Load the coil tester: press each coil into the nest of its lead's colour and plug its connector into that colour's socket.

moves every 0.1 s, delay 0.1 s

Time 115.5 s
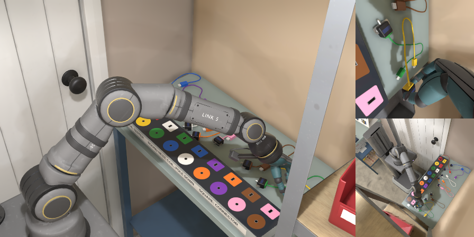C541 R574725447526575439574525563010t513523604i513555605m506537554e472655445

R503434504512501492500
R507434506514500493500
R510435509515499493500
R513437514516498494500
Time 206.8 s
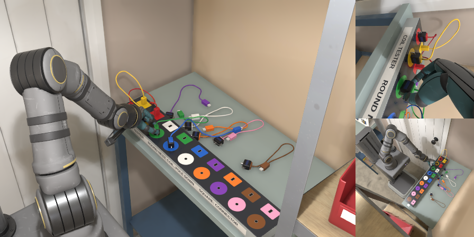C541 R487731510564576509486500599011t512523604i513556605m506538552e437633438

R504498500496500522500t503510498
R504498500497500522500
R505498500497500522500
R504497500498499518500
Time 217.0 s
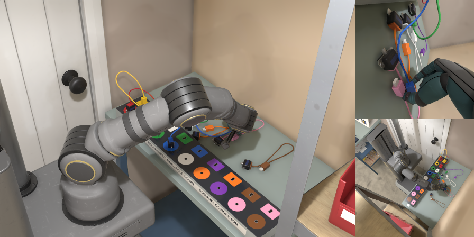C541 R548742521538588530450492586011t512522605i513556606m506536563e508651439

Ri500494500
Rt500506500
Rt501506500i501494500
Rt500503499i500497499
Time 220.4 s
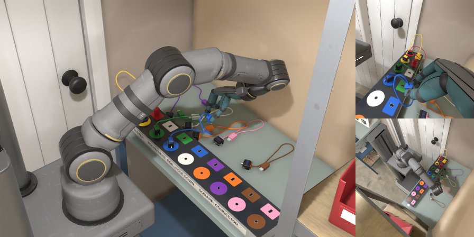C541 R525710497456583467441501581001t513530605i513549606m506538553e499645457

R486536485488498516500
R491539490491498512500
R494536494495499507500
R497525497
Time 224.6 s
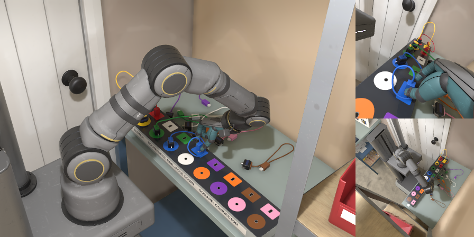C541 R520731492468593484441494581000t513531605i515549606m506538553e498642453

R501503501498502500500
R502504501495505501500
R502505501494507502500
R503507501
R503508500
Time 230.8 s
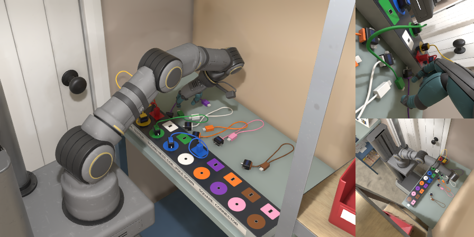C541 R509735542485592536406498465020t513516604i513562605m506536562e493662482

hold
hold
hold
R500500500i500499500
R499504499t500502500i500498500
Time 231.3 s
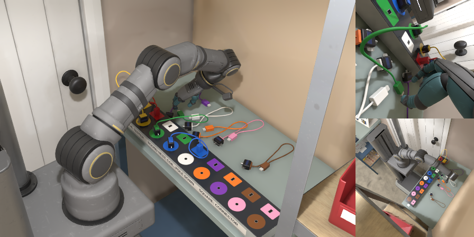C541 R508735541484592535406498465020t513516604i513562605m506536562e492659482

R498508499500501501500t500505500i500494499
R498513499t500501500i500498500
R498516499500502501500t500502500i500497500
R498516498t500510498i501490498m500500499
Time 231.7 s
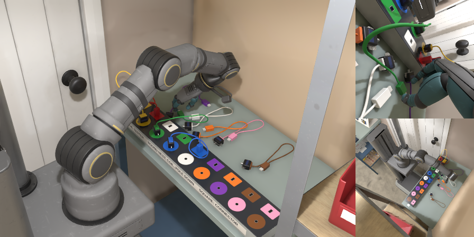C541 R507738541484592535406497465016t513519604i513559605m506536562e492660482

R499514498t499500500i500499500m499500501
R500510499t500508499i501492498m500500499
R500506499t500497501i499505501m500500501
R500503500
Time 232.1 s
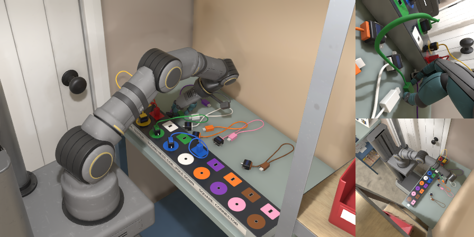C541 R507743540484592536406497467008t513524604i514553604m505536562e493662483

hold
hold
Rt500497500
Rt500504500i500496500
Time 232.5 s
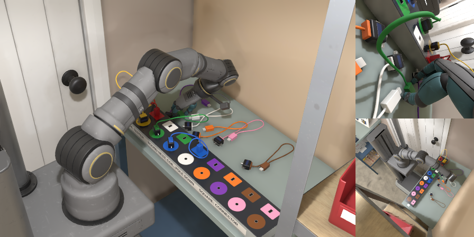C541 R506743541484592536406497466011t513523604i513558605m506536562e493662483

hold
Rt500503501i500495500
Rt500503500i500495500
R500500499t500504500i500495500
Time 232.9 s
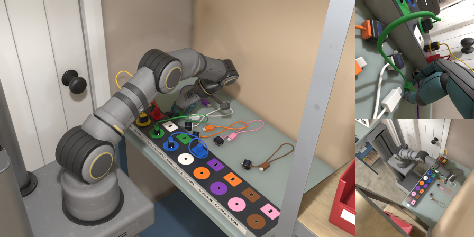C541 R507743541484592536406497467007t512525604i513553605m506536562e493662483

Rt501505500i501495500
Rt501502499i500498499
Rt502506498i501495498m500500499
Rt502510497i502491497m500500497
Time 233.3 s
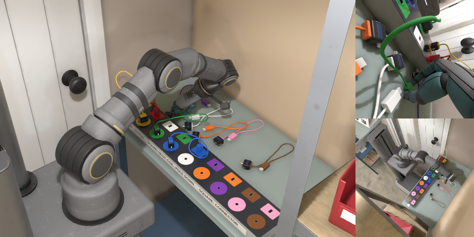C541 R507743540484592536406497467005t512526605i513551606m506536562e493662483

Rt502507498i501494498
Rt501504499i500497499m500500497
Rm500500497
hold
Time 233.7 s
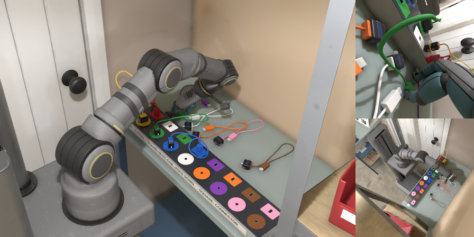C541 R506743540484592536406497466005t512526604i513551605m506537559e493662483

Rm500500498
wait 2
R508493503
R516485506499500499500
R523472507496500497500
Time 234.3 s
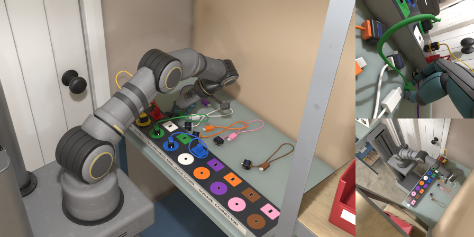C541 R507743541484592536406497466005t512526604i513551605m506537557e493663483

R525462507493499494500
R519455502489498491500
R512453497487497489500i501495499
R505454489486496487500t501506499m500500499e482483506
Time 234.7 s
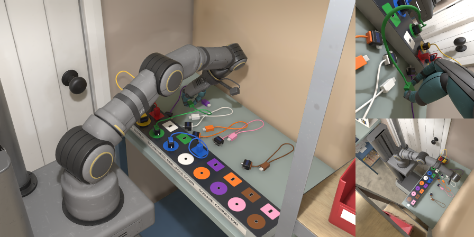C541 R515732543489595529406500466005t512526604i513551605m506537557e493666485

R500456483485496486500t501504499e475476506
R496460478484496487500t501506498i501495498
R495465475483496488500i501493498m500500498
R494472470482495489500t501508498
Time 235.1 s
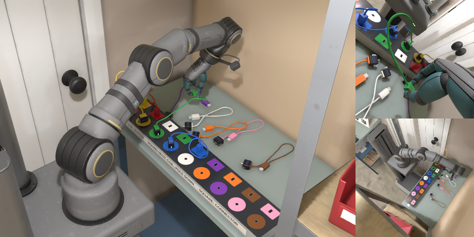C541 R516718538503599513408508461005t513526604i513551605m506537556e486659486

R494479467481495490500i501492497e473480501
R493486464481494491500t501509498i501491497m500501498e470482504
R493491463481494491500e467485505
R492497462481495491500e466489506
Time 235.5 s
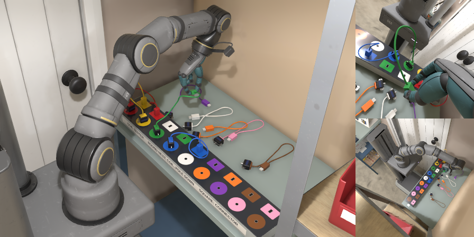C541 R514710527515599493412510454004t513527604i513550605m506537554e478652487

R492502461480495491500e465494508
R492510462480495491500e465501511
R493517465480495492500e468507512
R494528470482496492500e473514515
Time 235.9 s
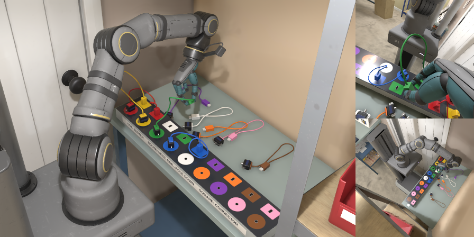C541 R512710514526593473416508447004t513527604i513550605m506538553e466649489

R496537475484496493500t500508498i501492498e479521517
R497540483489497495500t500504499i501496499e484524517
R499536489493498498500m500500501e488525515
R500524494497499499500i501495499m500499502
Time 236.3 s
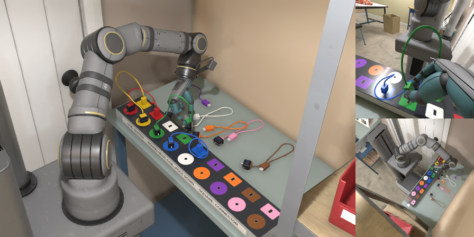C541 R510720505535584457419504442005t513527604i513551605m506538553e459655494

hold
Rm500499502
hold
R500500500
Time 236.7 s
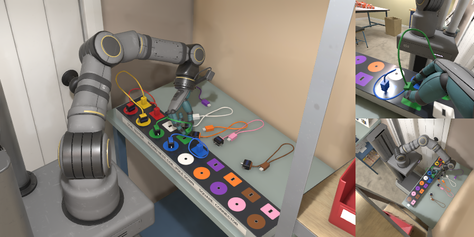C541 R510726503536582455419503441004t513526604i513551606m506537555e457659497

hold
R500502500500500501500
R501506500499501502500e502509504
R501509500e501512505
R501510500499501502500e500514506
R501509500e499511504
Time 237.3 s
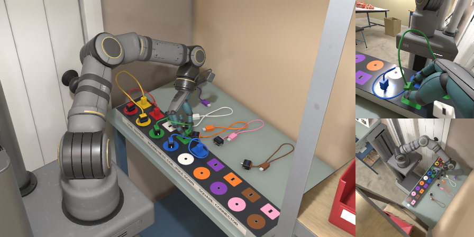C541 R510728503534582455419502441004t513526604i513551606m506537556e457661497

R501507499
hold
R499502498t500506499i500494498
R498502498t500507499i501493498
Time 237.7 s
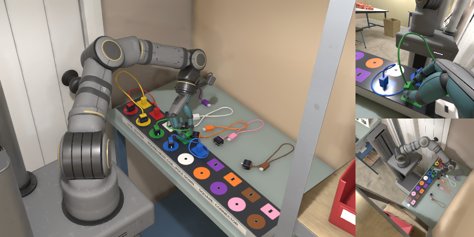C541 R510730503533582454419500442004t513527604i513551606m506537556e457664498

Rt500508498i501492497m500501499
Rt500509497i501491497
R501501500t500510497i502490497m500501498
R501500501501500501500t500511497i502489497
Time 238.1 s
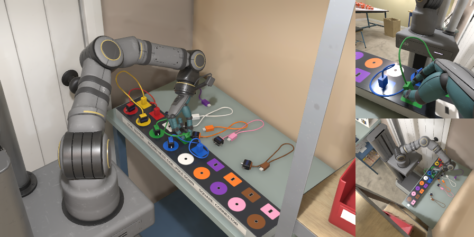C541 R509731503534582454419501442004t514527605i513550605m506537555e456664498

R501500502503499503500m500500498
R500499503504498504500i501489496
R499500503505498505500
R499500503506498505500
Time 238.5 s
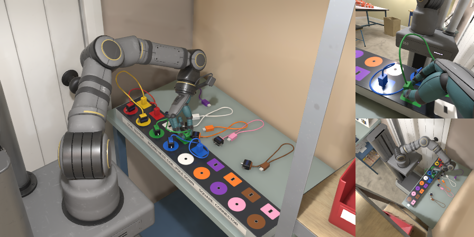C541 R509731504532584456419500441004t514527605i514550606m506538553e457663498

R498500503506498505500
R499500502506498505500
R498500502506498505500
R498500502506498505500
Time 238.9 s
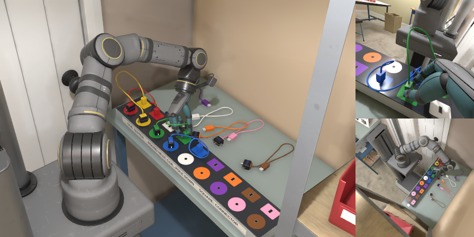C541 R509731505528588462421499439004t514527605i513550605m506538553e457661497

R498500502507498505500
R499500501505499505500t500510497i502490497
Rt499507498i501493498
Rt499506499i501494499m500500502
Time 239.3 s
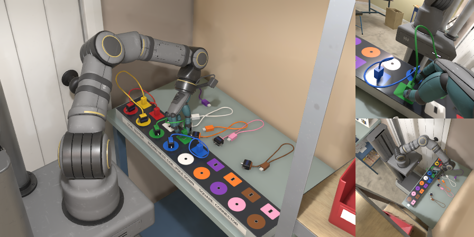C541 R508731506524592469422499437004t514527605i513550605m506538553e458658496

hold
Ri501493498m500500503
Rt499508498i501491498
R501501500501500501500t500511496i502488496
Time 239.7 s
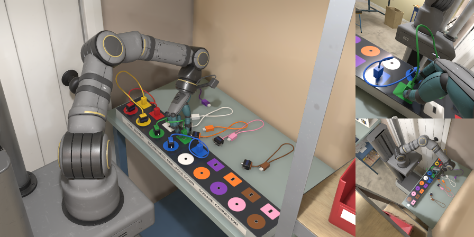C541 R508731506523593470422499437005t514527605i513551606m506537555e458658496

R502500499502500504500t501517494i503483494m500500499
R503501499503500507500t501523491i504477490
R503502499502500507500t501524491i504476489m500500498
R503504500t500517494i502482493m500500498
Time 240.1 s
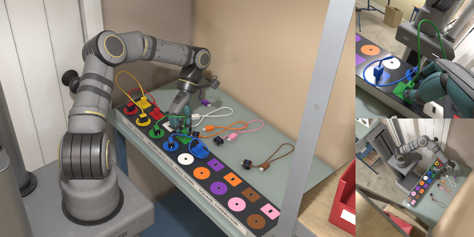C541 R508731506519594471422497437003t514527605i514550606m506537555e459658496

R502506500t501519493i503480492
R501509500t501521492i504478491
R501510500t501523491i504476489
R501510500
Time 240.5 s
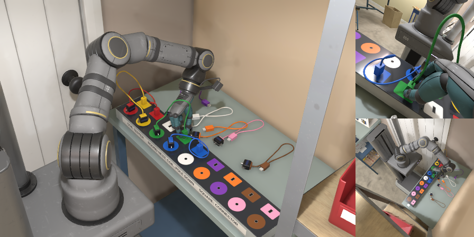C541 R508732506516595472422495437003t514528605i513550606m506538553e461659496

R501508500
hold
hold
hold
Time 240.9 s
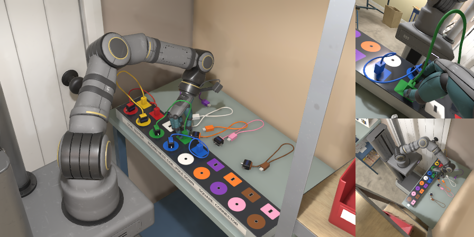C541 R508733506516595472422495437003t514528605i513550606m506537553e461659496

R501505500t500517494i503482493
R501503500t500506498i501494498
R501501500t500499500i499500500
R501499499t499499500i498501500
Rt499498500i499501500
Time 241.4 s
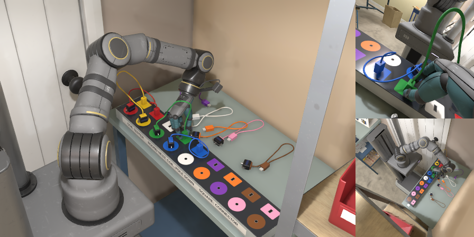C541 R508733506516595472422495437004t515527605i514551606m506537553e461660496

Rt500498500i500502500
Rt500494500i500506499m500500501
Rt499490500i500511499m500499504
Ri500509499
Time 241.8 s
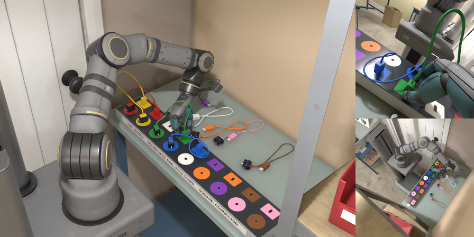C541 R508733506516595472422495437010t514523605i513555606m506537553e461659496

Rt499495500m499500505
Rm499500505
R501498500m499500505
R501490500
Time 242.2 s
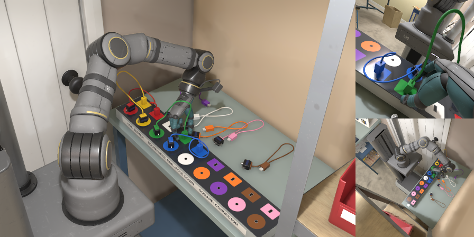C541 R508733506516595472422495437021t513516605i513563605m505537560e461659496

R500478499500500501500m500500502
R501461495502500501500
R502448491504501502500
R503441490506503501500
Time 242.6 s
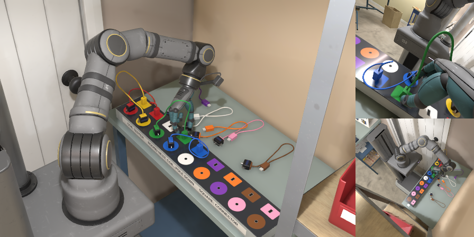C541 R508725506515595473422495437021t513516605i513563605m505536562e461656495

R502441492506507499500
R500446497505511496500
R498453502504516493500
R496461506503518491500
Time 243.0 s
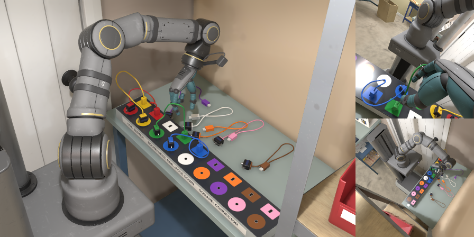C541 R508706504515597479417501444021t513516605i513563605m505536562e459645488

R496466508502520490500
R496469508502520489500
R497470508502520489500
R498471511503520490500
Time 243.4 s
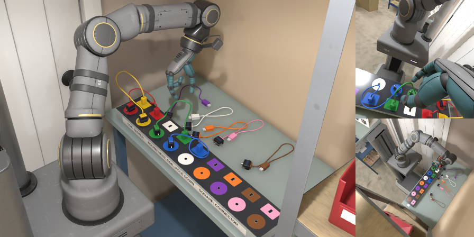C541 R507694506522595477408513464021t513516605i513563605m505536562e458641484

R499473515504520491500
R500482526504520492500
R501492536503520494500e513510509
R503504542500521496500e523517513
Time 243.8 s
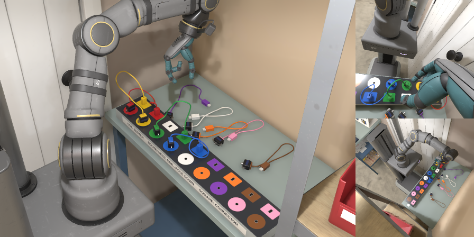C541 R507686513527593475404524487021t513516605i513563605m505536562e457640482

R504514542498521498500e530521513
R504527532495520500500e528524514
R504537521492519503500
R504545511489517505500
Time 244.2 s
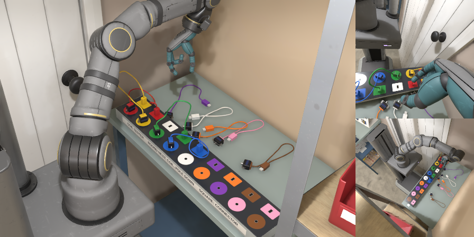C541 R507691525522591466404526508021t513516605i513563605m505536562e466646487

R505548507488514505500e523532513
R504545504489510505500e522529509
R503538502491507504500e519524506
R502525501495503503500
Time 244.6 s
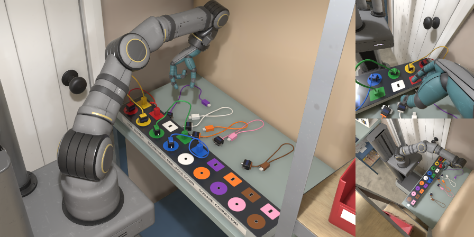C541 R508706527511587451405523520021t513516605i513563605m505536562e473657492

R501513500
hold
hold
hold
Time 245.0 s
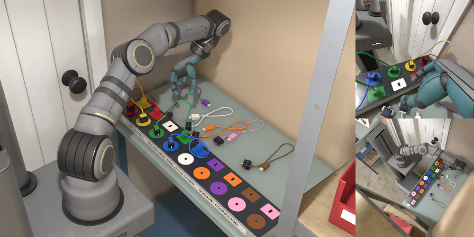C541 R508711527508585448405522521021t513516605i513563605m505536562e476661493

hold
B500504500
B500515500
R500500500 B500530500
B501539500
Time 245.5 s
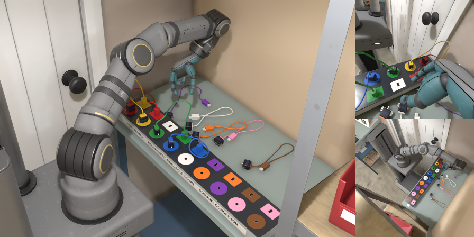C541 R507711529508586449405522521021t513516605i513563605m505536562e475661495

B501537500
B500524500
hold
hold
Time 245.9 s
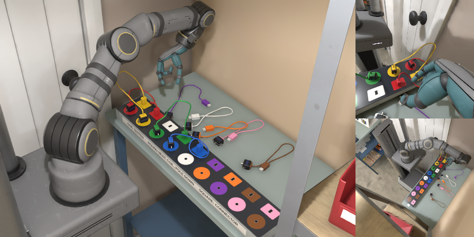C541 R497711542509585448405522521021t513516605i513563605m505536562e466661506

hold
hold
hold
hold
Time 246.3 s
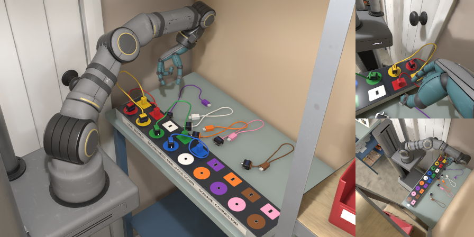C541 R498711541508585449405522521021t513516605i513563605m505536562e466661506

hold
R501507502501500501500
R502516504502500503500
R504528507504500507500
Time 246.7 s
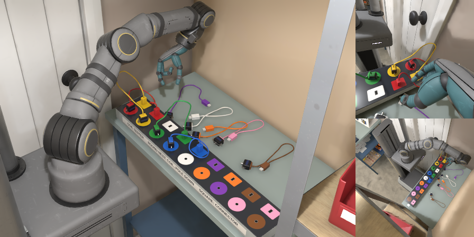C541 R498712541508586449405521521021t513516605i513563605m505536562e466661506

R506537509507500511500
R506543509508499513500
R506544509509499513500
R504539506507500510500
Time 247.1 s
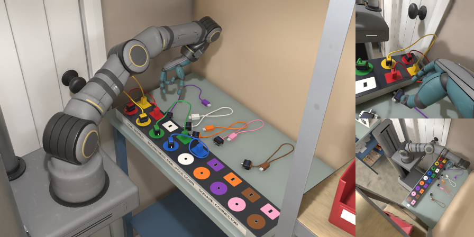C541 R499725544498589455403509521021t513516605i513563605m505536562e472670507

R503531504505500507500
R501520502503500504500
hold
hold
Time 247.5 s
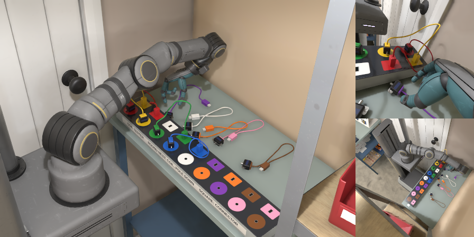C541 R499735546491591460402500521021t513516605i513563605m505536562e478680505

hold
hold
R499502495500502500500i499499500
R497506491500504500500
R495511487499506500500
